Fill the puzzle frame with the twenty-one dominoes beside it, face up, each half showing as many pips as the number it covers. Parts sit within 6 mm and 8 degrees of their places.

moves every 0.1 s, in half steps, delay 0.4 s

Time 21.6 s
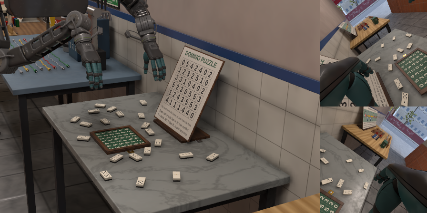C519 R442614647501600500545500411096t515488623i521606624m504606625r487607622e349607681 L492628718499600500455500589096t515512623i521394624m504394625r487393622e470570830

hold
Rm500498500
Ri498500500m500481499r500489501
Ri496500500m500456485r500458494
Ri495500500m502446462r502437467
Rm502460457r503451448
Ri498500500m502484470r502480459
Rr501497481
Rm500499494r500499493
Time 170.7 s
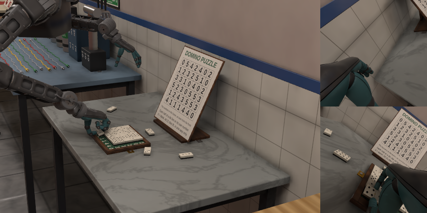C519 R442681680518598510586479546011t517529606i518565608m506545562r490543556e351590621 L459647828500600499400500505096t515512623i521394624m504394625r487393622e351588865

Re525488483
Re527486483
Re529488483
R502500498e531488482
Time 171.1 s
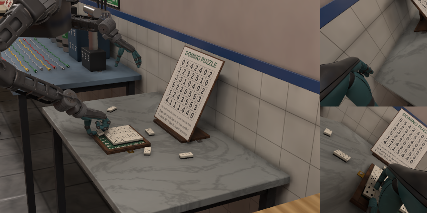C519 R442681680518598510586479546011t517529606i518565608m506545562r490543556e355587617 L459647828500600499400500505096t515512623i521394624m504394625r487393622e351588865

Re533486482
Rt501507498e535484481
R500500500e538484483
Re540484485
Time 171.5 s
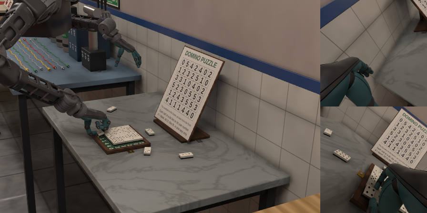C519 R442681680518598510586479546011t517529606i518565608m506545562r490543556e361585613 L459647828500600499400500505096t515512623i521394624m504394625r487393622e351588865

Re540484485
R500500498i501494498e538486487
Rt500503499i500497499e527488491
R500498500t500499500i500501500
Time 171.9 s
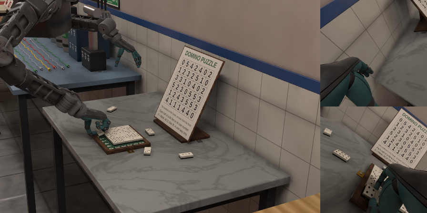C519 R443681680518598510586479546011t517529607i518565608m506545562r490543556e368582609 L459647828500600499400500505096t515512623i521394624m504394625r487393622e351588865

R500498500t500497500i500502500
R498496500t499495500i499505500
R500492500m500500502r500499501
R500486500m500499506r500499505
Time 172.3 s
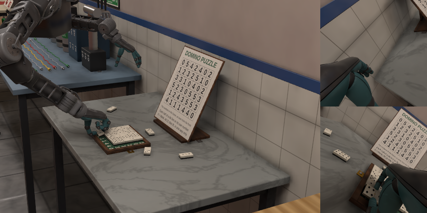C519 R443681680518598510586479546011t517529607i517565608m506545562r490543556e376579607 L459647828500600499400500505096t515512623i521394624m504394625r487393622e351588865

R501480504500502500500t500499500m500498507r500499505
R500474512500506500500m500499507r500499505
R502474534498512500500m500500506r500499505
R503478562496522503500r500499504
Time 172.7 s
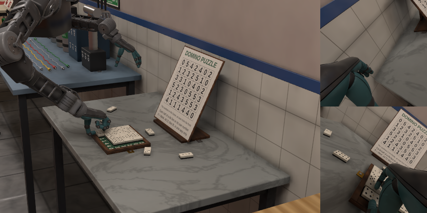C519 R442680680518598510586479546017t517525607i517569608m506545563r490543556e376577606 L459647828500600499400500505096t515512623i521394624m504394625r487393622e351588865

R504486593497532507500r500499503
R504494613497538509500e471634578
R504498623497540509500e471650611
R504498625497542509500e472644639
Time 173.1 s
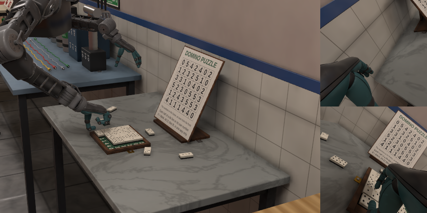C519 R443675683518598509588480542018t517524607i517570608m506543572r490541563e377577606 L459647828500600499400500505096t515512623i521394624m504394625r487393622e351588865

R504498625497544509500e476626661
R506498625499544508500e484602673
R506500625501544508500e493578678
R506500625501544508500e509556673
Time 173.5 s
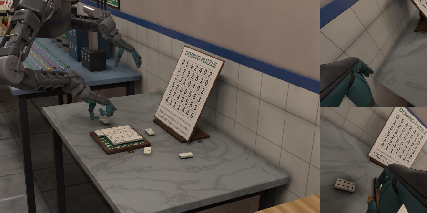C519 R444673706514599503598486517018t517524607i517570608m506543574r490540566e371603622 L459647828500600499400500505096t515512623i521394624m504394625r487393622e351588865

R505504617501540508500e524534654
R506510604501536508500e524514636
R504516581503528506500e517502607
R502520557503520504500e520500566
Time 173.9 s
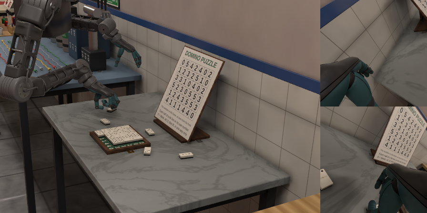C519 R445673733507600499598493484018t517524607i517570608m506543574r490540566e368626659 L459647828500600499400500505096t515512623i521394624m504394625r487393622e351588865

R501524528500512502500e525502528
R502522510e521504502
R500516500e513502494
hold
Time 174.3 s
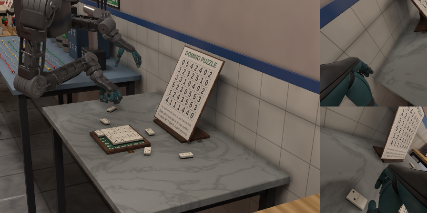C519 R446675756501600499591499458018t517524607i517570608m506543574r490540566e373631688 L459647828500600499400500505096t515512623i521394624m504394625r487393622e351588865

hold
R500502502
R503508504
R503514506
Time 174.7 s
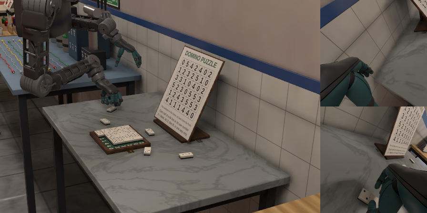C519 R446680760500600499588499453018t517524607i517570608m506543574r490540566e377631692 L459647828500600499400500505096t515512623i521394624m504394625r487393622e351588865

R503520504
R502522502
hold
R500504500
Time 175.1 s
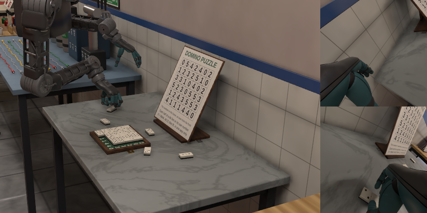C519 R446681760500600499588500453018t517524607i517570608m506543574r490540566e377631692 L459647828500600499400500505096t515512623i521394624m504394625r487393622e351588865

hold
hold
Rt501506500i501494500
Rt501512500i502488500
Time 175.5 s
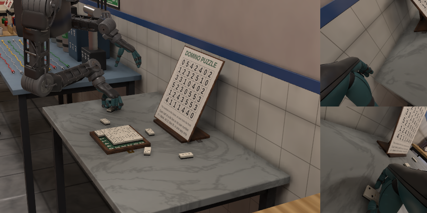C519 R446685760500600500588500453018t517524607i517570608m506543574r490540566e378631692 L459647828500600499400500505096t515512623i521394624m504394625r487393622e351588865

Rt501509500i501494500
Rt500500498i500499498r500500499
Rt500502497i500497496m500500497r500500497
Rt501503497i501495496
R500498500i501496498m500500497r500500497
R500494500t501506498i501494498m500500497r500500497
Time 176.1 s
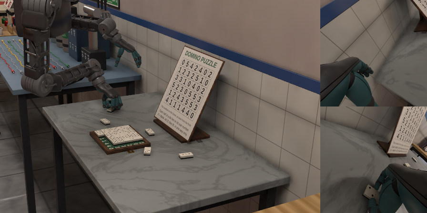C519 R446684761500600500588500453010t517529608i518565609m506543574r490540566e378631692 L459647828500600499400500505096t515512623i521394624m504394625r487393622e351588865

R500488500t500506498m500500497r500500497
R503470493m500500497r500500497
R507454482500504500500m500500497r500501497
R517454458500508500500
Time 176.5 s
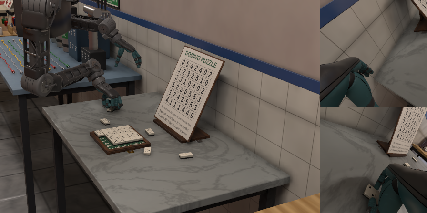C519 R446684760500600500588500453010t518529606i518565607m506543571r490540563e378631692 L459647828500600499400500505096t515512623i521394624m504394625r487393622e351588865

R525464435500512502500m500500497r500501498
R532480409500516500500e499504451
R540492393500518500500e502502443
R543496387500520500500i501494498m500501499r500501499e500500443
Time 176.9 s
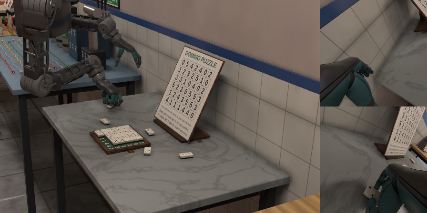C519 R447678759500600500588500452010t518529606i518565607m506543567r490540559e377631691 L459647828500600499400500505096t515512623i521394624m504394625r487393622e351588865

R543498387500522500500e499496449
R541500389498520500500e499496451
R543500389498520500500e502494455
R543500387498520500500e504494457
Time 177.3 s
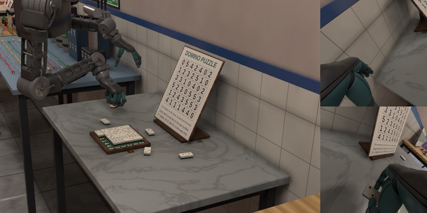C519 R454673740500600500582500443010t518529606i518565607m506543564r490541557e376632682 L459647828500600499400500505096t515512623i521394624m504394625r487393622e351588865

R543500387500520498500e507494458
R543500387500520498500e507494462
R543500387498522500500e512492465
R543500389498522500500e517492469
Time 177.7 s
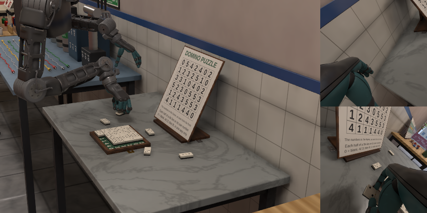C519 R463673715499600500572501431011t518529606i518565608m506544563r490542556e376631671 L459647828500600499400500506096t515512623i521394624m504394625r487393622e351588865

R543502389500520500500e517494471
R539506398500518500500e518494474
R533508411498516498500
R525514437498512498500
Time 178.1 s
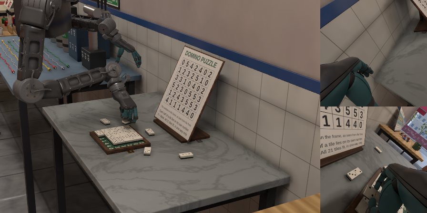C519 R472673690500600500560501420011t518529606i518565608m506544563r490542556e378629662 L459647828500600499400500506096t515512623i521394624m504394625r487393622e351588865

R515516459500508500500
R506510479
R503504493
hold
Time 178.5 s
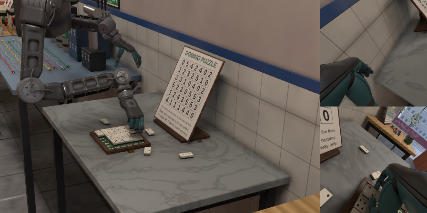C519 R480674668500600500548500412011t518529606i518565608m506544563r490542556e382628656 L459647828500600499400500506096t515512623i521394624m504394625r487393622e351588865

hold
hold
hold
R500506498501498504500
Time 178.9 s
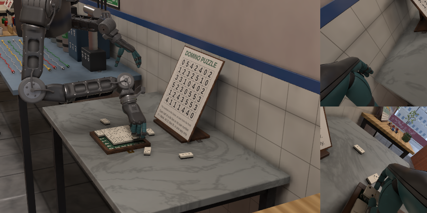C519 R482676662500600501545501411011t518529606i518565608m506544563r490542556e383628655 L459647828500600499400500505096t515512623i521394624m504394625r487393622e351588865

R497512496503494508500
R500514498503496506500
R500514500
R499510508
R498508511502500502500
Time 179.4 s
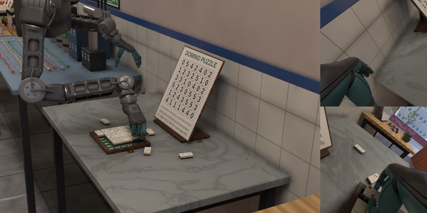C519 R482677662499600501546501411011t518529606i518565608m506544563r490542556e383628655 L459647828500600499400500505096t515512623i521394624m504394625r487393622e351588865

R499506504516500509500
R503504495529500515500
R505504495527500513500
R504502499518500509500
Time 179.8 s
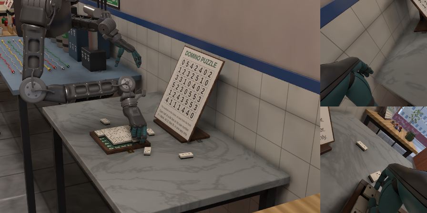C519 R482680662496600502547504412011t518529606i518565608m506544563r490542556e383628656 L459647828500600499400500505096t515512623i521394624m504394625r487393622e351588865

R502500502509500504500
R500500500
hold
hold
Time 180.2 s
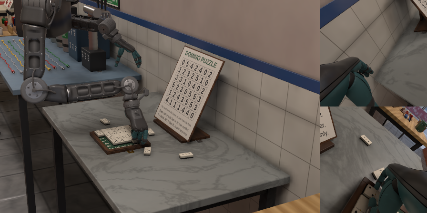C519 R482681663488598518546521414011t518529606i518565608m506544563r490542556e385628656 L459647828500600499400500506096t515512623i521394624m504394625r487393622e351588865

Rt500503499i501497499
R500498500t500500499i500499500
Rt500498500i500502500
R500496500t499495501i499504500
R500490500i499505500
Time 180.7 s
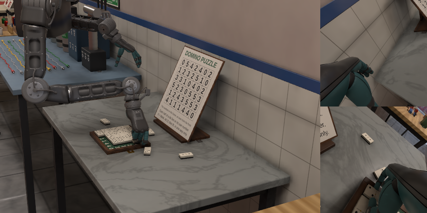C519 R482681663486597522546526415011t518529606i518565608m506544563r490542556e386628656 L459647828500600499400500505096t515512623i521394624m504394625r487393622e351588865

R500482500t499497500m500499504r500499504
R508476497t500499499m500499507r500498506e510498490
R517474491498502498500m500499507r500498506
R539476479493504497500m500500506r500499505
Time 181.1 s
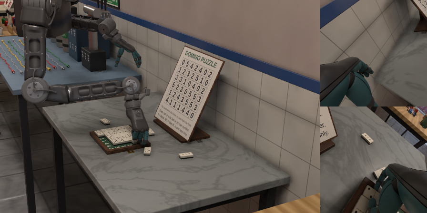C519 R482680663486597522546525415014t517527607i518567608m506544563r490542556e386628656 L459647828500600499400500505096t515512623i521394624m504394625r487393622e351588865

R561480467491508496500r500500504
R583488455489512494500m500500503
R596494446486514490500
R602498443484514491500
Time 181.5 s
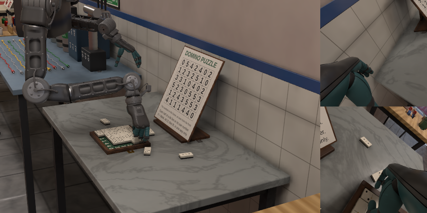C519 R484676662487597521546525415018t517524606i517570608m506543570r490540562e388628655 L459647828500600499400500505096t515512623i521394624m504394625r487393622e351588865

R602502443482512491500e590474504
R594506449484512493500
R581512453486512492500
R559520467489508494500
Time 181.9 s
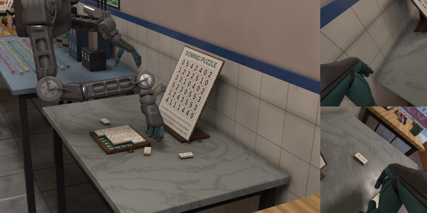C519 R501673653493599514540516409018t517524606i517570608m506543574r490540566e403626655 L459647828500600499400500505096t515512623i521394624m504394625r487393622e351588865

R539526479493504495500
R518526489
R506520497
R500512500
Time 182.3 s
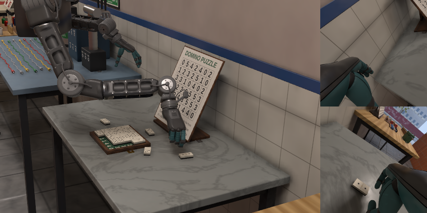C519 R521674641498600503531504405018t517524606i517570608m506543574r490540566e422620657 L459647828500600499400500505096t515512623i521394624m504394625r487393622e351588865

hold
hold
hold
R505508503
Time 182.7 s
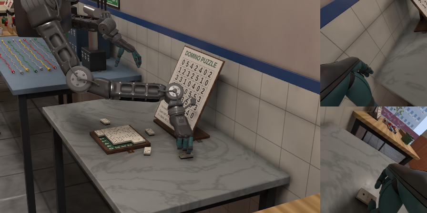C519 R526679638500600501529501404018t517524606i517570608m506543574r490540566e427618659 L459647828500600499400500505096t515512623i521394624m504394625r487393622e351588865

R511516506498498500500
R509522506
R502522502
R500514498
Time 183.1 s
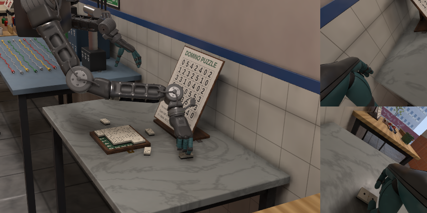C519 R526680638500600500529500404018t517524606i517570608m506543574r490540566e427618659 L459647828500600499400500505096t515512623i521394624m504394625r487393622e351588865

hold
R500500500
hold
Rt501506500i501494500
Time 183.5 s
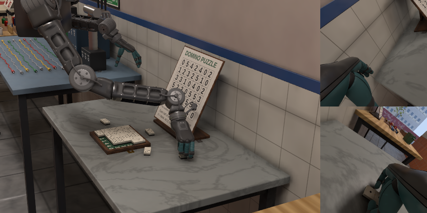C519 R528684639500600500530500405018t517524606i517570608m506543574r490540566e430617661 L459647828500600499400500505096t515512623i521394624m504394625r487393622e351588865

Rt501512500i502488500
hold
Rt500503500i500499499
Rt500499498i500497497m500500499r500500499
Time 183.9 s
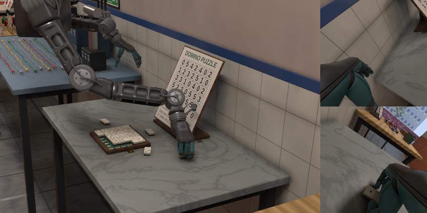C519 R528685639500600500530500405018t517524606i517570608m506543574r490540566e430617661 L459647828500600499400500505096t515512623i521394624m504394625r487393622e351588865

Rt500501497i500495496m500500497r500500497
R500500500t500503497i501494496
R500496500i501495498m500500497r500500497
R500488502t500505498i501492498m500500497r500500497
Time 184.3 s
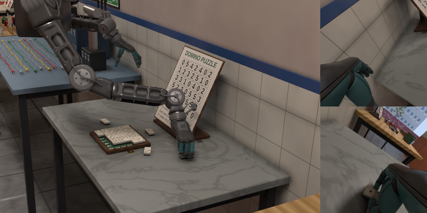C519 R528684638500600500530500405010t517529608i518565609m506543574r490540566e430617661 L459647828500600499400500505096t515512623i521394624m504394625r487393622e351588865

R494470503500496500500m500500497
R485454507500490500500m500500497r500500497
R462456513500476502500
R437466523502462502500m500500497r500501497e410526449
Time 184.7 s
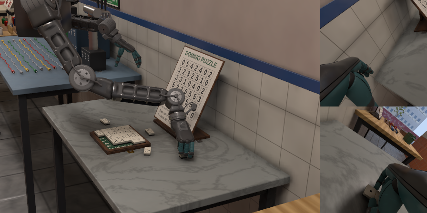C519 R528684639500600500530500405010t517529606i518565608m506543571r490540562e430617661 L459647828500600499400500505096t515512623i521394624m504394625r487393622e351588865

R412480532502448502500e383520436
R399492538500438502500m500500497e370506430
R394498541500434500500m500501498r500501499e371488426
R392502542502432502500e376468421
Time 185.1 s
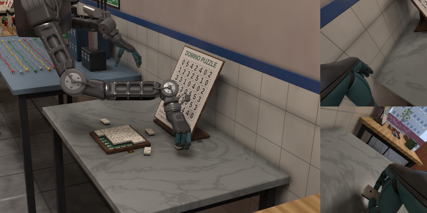C519 R522675641500600500542500409010t517528607i517564609m506543567r490541559e422620657 L459647828500600499400500506096t515512623i521394624m504394625r487393622e351588865

R391502540502432502500e390448418
R393500539502434502500m500501499r499501499
R393500539504434501500
R393500539504434501500
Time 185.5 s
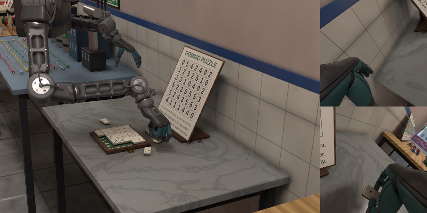C519 R500673649500600499578499438010t517528607i517564609m506544564r490542557e395622643 L459647828500600499400500506096t515512623i521394624m504394625r487393622e351588865

R393502539502434502500
R395502539502434502500
R403506536502438502500
R416510529502448502500
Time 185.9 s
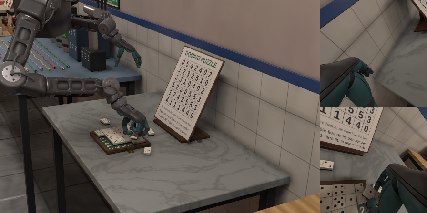C519 R477673658500600499599499483011t517528607i517564609m506545563r489543556e373608626 L459647828500600499400500506096t515512623i521394624m504394625r487393622e351588865

R437514521502462502500
R458516514502474502500
R481510505502486500500
R494504501
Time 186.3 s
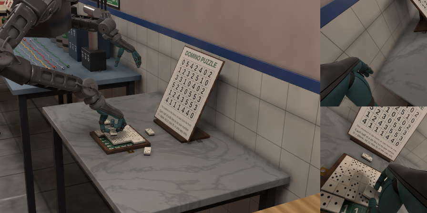C519 R455674666500600499595500530011t517528607i517564609m506545563r489543556e367586611 L459647828500600499400500506096t515512623i521394624m504394625r487393622e351588865

hold
hold
R505506495498500500500
R506512491496500499500
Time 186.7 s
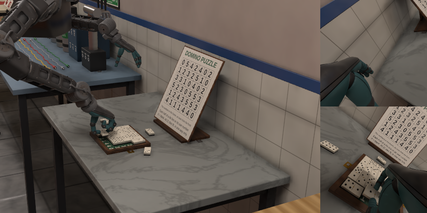C519 R448676669501600500589499545011t517528607i517564609m506545563r489543556e369578608 L459647828500600499400500505096t515512623i521394624m504394625r487393622e351588865

R503516495
R500514500
R501510508
R502506514501500496500
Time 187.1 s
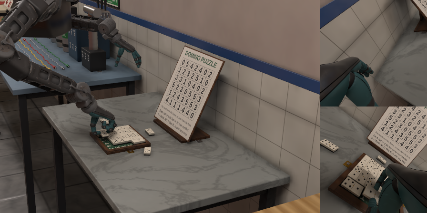C519 R448677668501600499589500545011t517528607i517564609m506545563r489543556e369578608 L459647828500600499400500505096t515512623i521394624m504394625r487393622e351588865

R502506510509500482500
R497506505517500471500
R496506503513500473500
R498506502509500482500
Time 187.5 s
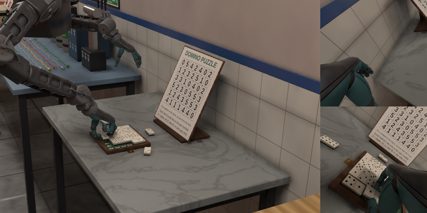C519 R449680669501600499589499545011t517528607i517564609m506545563r489543556e368582609 L459647828500600499400500505096t515512623i521394624m504394625r487393622e351588865

hold
hold
hold
Rt500503499i500497499
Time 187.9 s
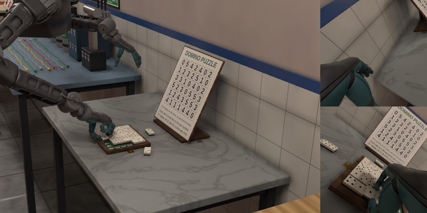C519 R448681669519598507587480544011t517528607i518563608m506545563r489543556e357586615 L459647828500600499400500506096t515512623i521394624m504394625r487393622e351588865

R502500502t499500500i500499500
R502498502t500498500i500502500
R502496502t500495500i500505500
R502490502t499494499i499508499m500499503r500499502
R502484502t499496499i499505500m500499507r501498506
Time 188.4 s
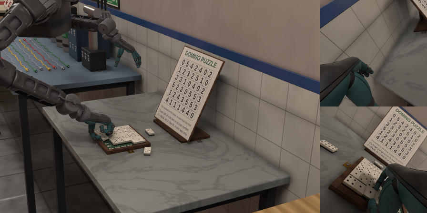C519 R448681669521597508587478544011t518528607i518563608m506545563r489543556e355586616 L459647828500600499400500505096t515512623i521394624m504394625r487393622e351588865

R507476503t500500499m500498507r501497507
R516472507498502502500t500502500m500500506r500498506
R538476518497502507500t500502500m500500505r500500504
R562482530496504511500r500500503
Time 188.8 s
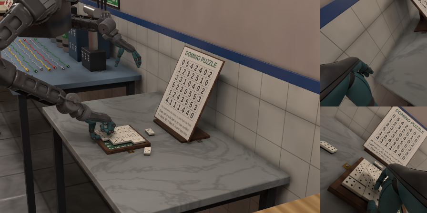C519 R449680670521598508587478544019t517523607i517568608m506545563r489543556e355586616 L459647828500600499400500505096t515512623i521394624m504394625r487393622e351588865

R579488535492506514500e577546498
R584494538493506516500e564576527
R589500543493504518500e559600557
R599502551493504519500e577602569
